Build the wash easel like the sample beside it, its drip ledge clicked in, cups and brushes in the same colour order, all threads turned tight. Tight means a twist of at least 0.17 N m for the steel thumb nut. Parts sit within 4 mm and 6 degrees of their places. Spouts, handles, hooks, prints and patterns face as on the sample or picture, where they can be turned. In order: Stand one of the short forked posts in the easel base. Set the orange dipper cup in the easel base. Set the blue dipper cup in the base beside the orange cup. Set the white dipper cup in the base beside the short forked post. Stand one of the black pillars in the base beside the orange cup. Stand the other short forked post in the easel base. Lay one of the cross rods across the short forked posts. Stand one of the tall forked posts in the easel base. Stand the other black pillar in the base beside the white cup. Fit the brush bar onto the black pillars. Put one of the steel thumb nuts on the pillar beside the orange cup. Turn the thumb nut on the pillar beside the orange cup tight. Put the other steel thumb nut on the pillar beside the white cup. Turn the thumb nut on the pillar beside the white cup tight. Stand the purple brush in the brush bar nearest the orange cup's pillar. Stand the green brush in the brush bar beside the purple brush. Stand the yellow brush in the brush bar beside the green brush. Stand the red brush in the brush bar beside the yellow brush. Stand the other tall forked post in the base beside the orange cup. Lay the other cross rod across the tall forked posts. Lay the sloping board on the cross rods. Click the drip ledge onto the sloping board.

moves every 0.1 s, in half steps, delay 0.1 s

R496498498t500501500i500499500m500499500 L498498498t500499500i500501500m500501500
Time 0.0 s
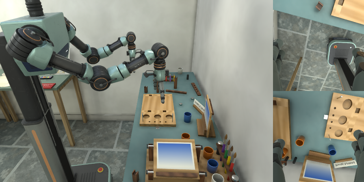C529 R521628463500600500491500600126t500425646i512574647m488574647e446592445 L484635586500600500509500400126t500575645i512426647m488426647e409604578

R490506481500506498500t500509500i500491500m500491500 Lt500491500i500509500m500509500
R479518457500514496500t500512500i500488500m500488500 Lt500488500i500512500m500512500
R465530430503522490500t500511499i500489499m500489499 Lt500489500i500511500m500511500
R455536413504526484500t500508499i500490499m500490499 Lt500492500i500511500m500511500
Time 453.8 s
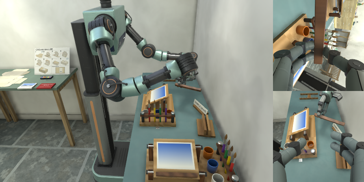C529 R550606462514561578599497485046t500468645i512531646m488531647e466595421 L562645520450550429470413460011t500515644i512487646m488487646e514602579

B497504496
B493512489
B487522480
B482532472
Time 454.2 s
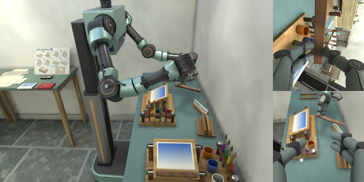C529 R548606462515561578598498483046t500468645i512531646m488531647e464595423 L560645519448550431470414460011t500515644i512487646m488487646e514602580

Lt500471484i500526487m500525488 B476540465
B472547458
L495496507 B470552454
B468558448
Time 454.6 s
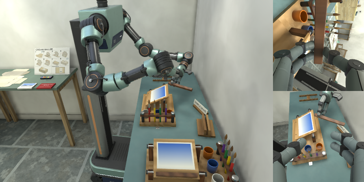C529 R533605469522561576597497474046t500468645i512531646m488531647e446595437 L551645525443550435466413463011t500515644i512487646m488487646e510603590

B466561445
B465563443
B465562445
B465562446
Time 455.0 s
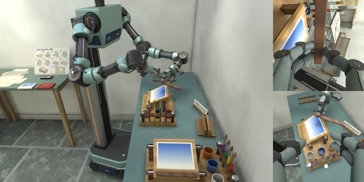C529 R508606484535561571591497458046t500468645i512531646m488531647e420595464 L535645536432550446460413470011t500515644i512487646m488487646e507602604

B466560446
B469555451
B473549456
B475544461
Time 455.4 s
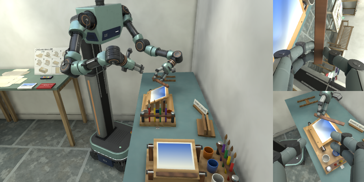C529 R489605500545561565584497445046t500468645i512531646m488531647e399595494 L524645548425550456456413476011t500515644i512487646m488487646e506602619

B480535468
B484526475
B489518483
B495508493
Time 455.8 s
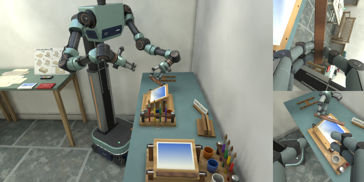C529 R480605511550561561578497438046t500468645i512531646m488531647e388595515 L518645555422550463454413480011t500515644i512487646m488487646e506602629

hold
hold
hold
hold
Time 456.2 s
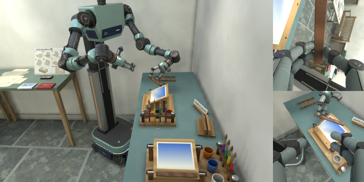C529 R479606511551561561578498438046t500468645i512531646m488531647e386595517 L518645555421550464454413480011t500515644i512487646m488487646e506602630

hold
hold
hold
hold
